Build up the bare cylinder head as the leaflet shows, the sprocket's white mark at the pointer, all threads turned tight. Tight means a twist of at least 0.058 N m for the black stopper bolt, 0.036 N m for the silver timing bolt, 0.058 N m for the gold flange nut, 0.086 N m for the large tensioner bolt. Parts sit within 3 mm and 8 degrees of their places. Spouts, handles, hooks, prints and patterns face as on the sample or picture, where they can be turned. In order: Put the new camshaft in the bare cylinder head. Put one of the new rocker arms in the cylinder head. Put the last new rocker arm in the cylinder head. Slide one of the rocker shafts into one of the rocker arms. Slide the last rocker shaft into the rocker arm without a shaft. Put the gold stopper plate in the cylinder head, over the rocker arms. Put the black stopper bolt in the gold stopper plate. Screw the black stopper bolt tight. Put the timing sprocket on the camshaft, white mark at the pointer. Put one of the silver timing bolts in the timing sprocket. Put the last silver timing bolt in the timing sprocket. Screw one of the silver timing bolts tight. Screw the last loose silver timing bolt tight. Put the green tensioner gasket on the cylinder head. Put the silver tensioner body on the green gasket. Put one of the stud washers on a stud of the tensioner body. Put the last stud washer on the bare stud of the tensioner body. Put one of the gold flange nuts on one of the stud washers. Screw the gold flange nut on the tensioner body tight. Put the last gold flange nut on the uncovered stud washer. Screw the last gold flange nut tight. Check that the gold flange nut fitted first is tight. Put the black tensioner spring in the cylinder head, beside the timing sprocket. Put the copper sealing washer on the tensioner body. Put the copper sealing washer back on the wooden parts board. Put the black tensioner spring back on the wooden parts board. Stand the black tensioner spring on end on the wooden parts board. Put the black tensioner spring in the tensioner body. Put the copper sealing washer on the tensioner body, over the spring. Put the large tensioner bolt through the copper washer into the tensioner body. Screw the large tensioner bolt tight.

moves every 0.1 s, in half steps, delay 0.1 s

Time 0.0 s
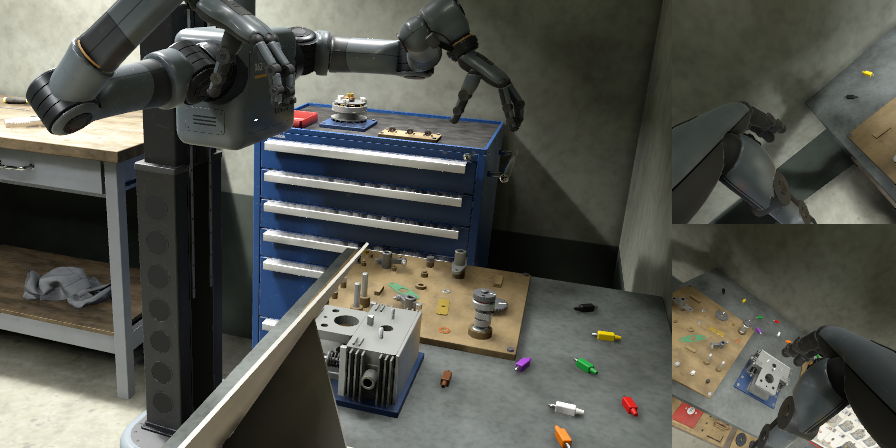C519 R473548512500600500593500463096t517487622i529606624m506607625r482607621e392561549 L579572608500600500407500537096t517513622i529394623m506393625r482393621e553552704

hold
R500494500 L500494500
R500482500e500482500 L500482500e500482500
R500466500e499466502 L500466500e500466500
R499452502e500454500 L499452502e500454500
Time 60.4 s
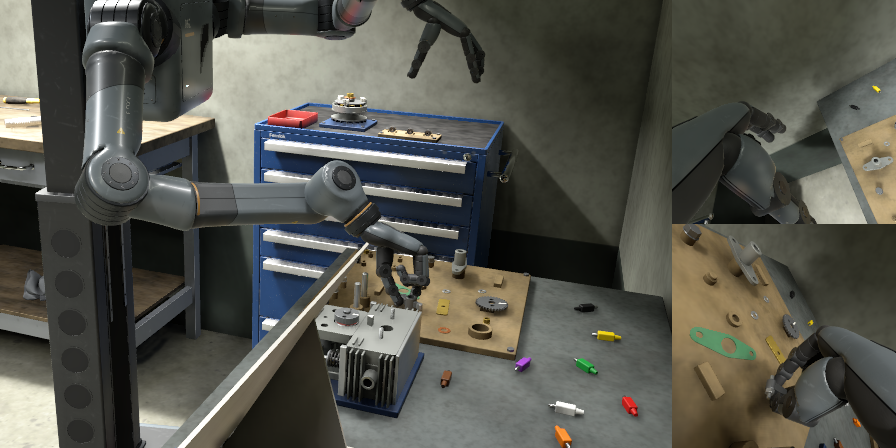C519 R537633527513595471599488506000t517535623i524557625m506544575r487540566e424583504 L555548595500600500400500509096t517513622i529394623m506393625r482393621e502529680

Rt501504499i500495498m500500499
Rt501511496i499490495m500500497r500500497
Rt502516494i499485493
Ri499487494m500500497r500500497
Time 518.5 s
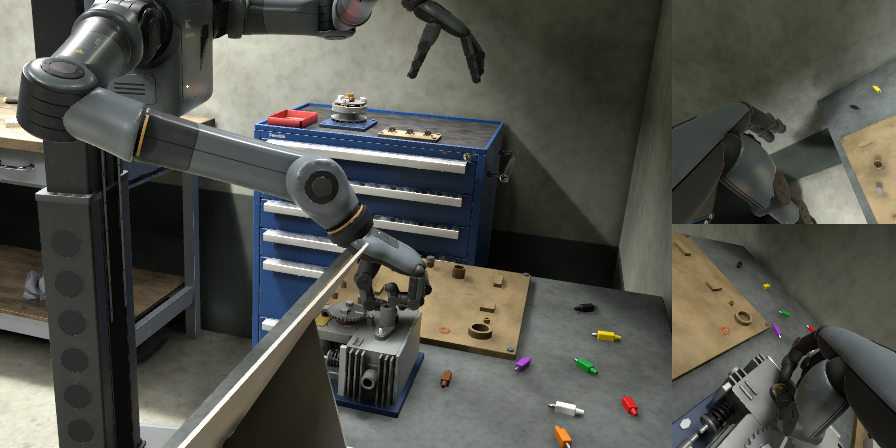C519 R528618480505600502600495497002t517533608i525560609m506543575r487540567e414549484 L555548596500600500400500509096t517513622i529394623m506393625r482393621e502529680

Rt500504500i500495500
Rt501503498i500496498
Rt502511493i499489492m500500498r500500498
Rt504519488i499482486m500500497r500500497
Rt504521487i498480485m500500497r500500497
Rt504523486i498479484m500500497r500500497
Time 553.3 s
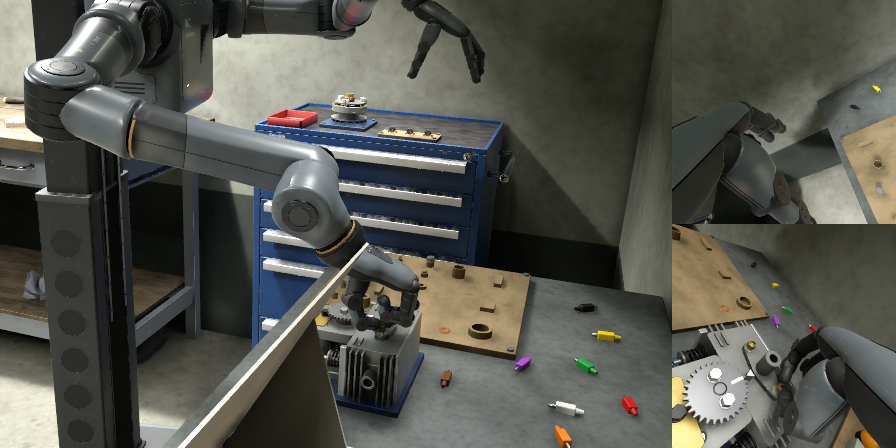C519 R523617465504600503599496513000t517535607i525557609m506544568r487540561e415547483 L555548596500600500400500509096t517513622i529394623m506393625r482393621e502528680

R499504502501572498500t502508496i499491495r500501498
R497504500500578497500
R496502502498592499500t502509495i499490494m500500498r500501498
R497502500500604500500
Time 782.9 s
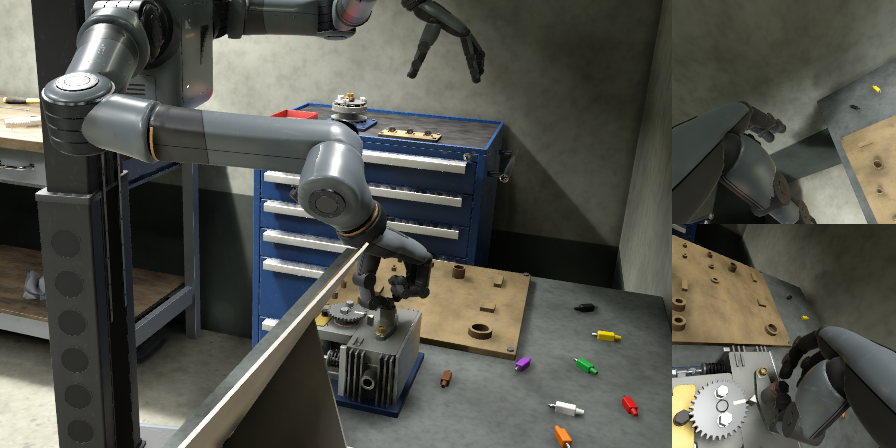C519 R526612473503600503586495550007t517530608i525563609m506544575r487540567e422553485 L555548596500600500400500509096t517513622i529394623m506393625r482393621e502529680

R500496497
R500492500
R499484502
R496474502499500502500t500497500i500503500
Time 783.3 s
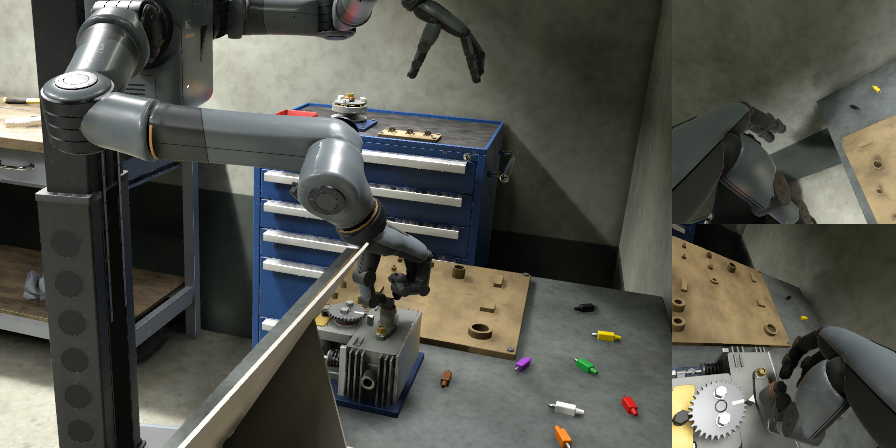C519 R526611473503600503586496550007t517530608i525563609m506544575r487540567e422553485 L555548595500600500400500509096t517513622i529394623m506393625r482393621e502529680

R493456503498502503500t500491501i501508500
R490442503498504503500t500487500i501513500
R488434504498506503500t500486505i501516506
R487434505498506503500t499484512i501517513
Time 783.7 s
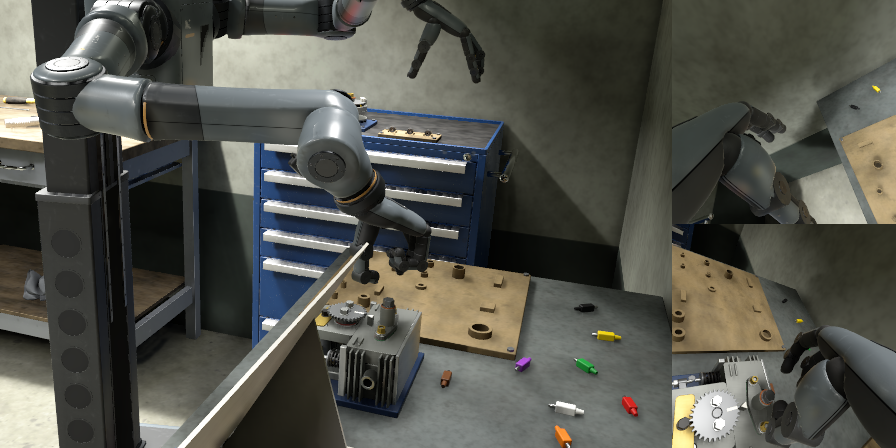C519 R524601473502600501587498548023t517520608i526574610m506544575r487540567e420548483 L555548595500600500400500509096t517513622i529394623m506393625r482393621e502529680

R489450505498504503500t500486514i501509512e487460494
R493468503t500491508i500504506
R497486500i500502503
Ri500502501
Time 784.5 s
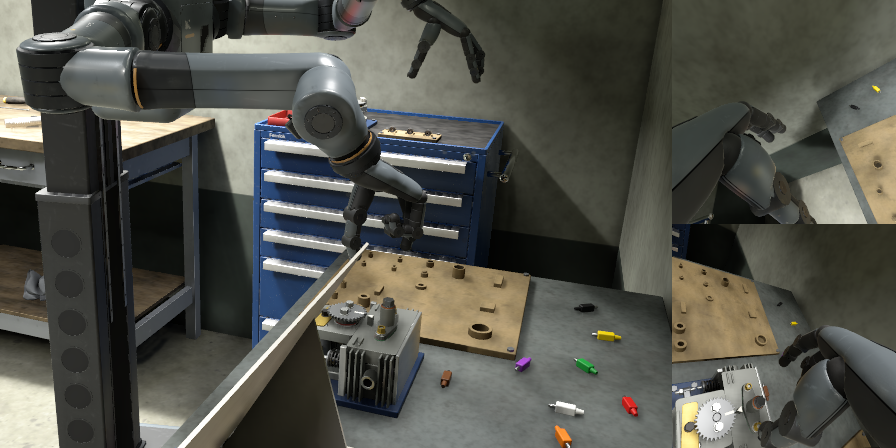C519 R522591474500600500589500546046t517504622i527589624m506544575r487540567e416540482 L555548595500600500400500509096t517513622i529394623m506393625r482393621e502529680

hold
hold
hold
hold
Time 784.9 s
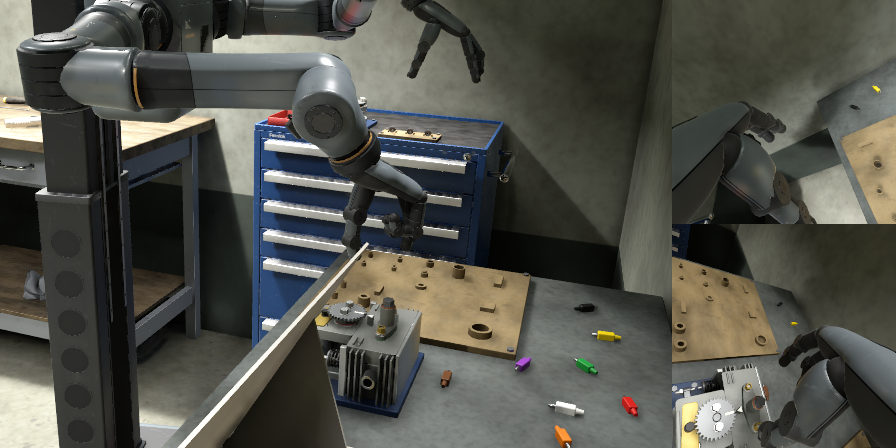C519 R522591474500600500589500546046t517504622i527589624m506544575r487540567e416540482 L555548595500600500400500509096t517513622i529394623m506393625r482393621e502529680

hold
hold
hold
hold
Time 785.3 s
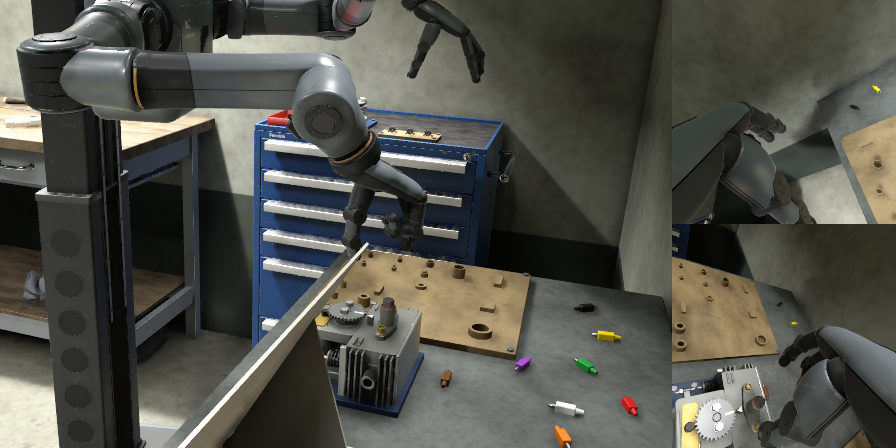C519 R522591474500600500589500546046t517504622i527589624m506544575r487540567e416540482 L555548595500600500400500509096t517513622i529394623m506393625r482393621e502529680

done
